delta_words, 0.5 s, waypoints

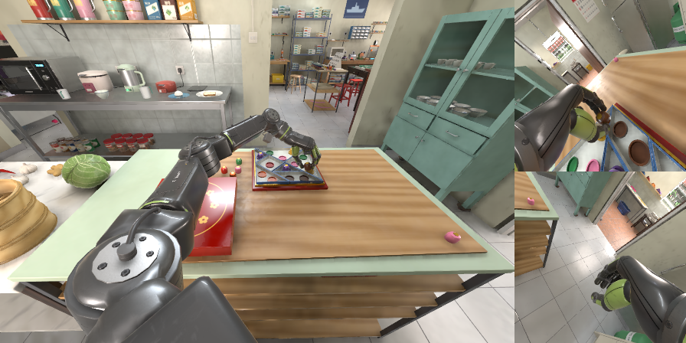R 504 247 -217, 0 100 0, 87 0 50, 15, tips 15 32 125, 21 62 125, 4 62 125, -12 62 122, -27 64 109. L 191 384 548, 32 94 -10, -89 33 31, 23, tips 15 -26 125, 24 -65 126, 6 -65 125, -10 -41 63, -21 -40 56. Base. Head 46 37. Camera 476, 0 60 80, 100 0 0

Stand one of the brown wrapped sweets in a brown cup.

R right 1 tipaway 0 close 1t500500500i500500500m500499500l500500500 L left 8 down 16 near 4 close 3t500498500i500501500m500502500r500500502l500501501 B500500500 E502500
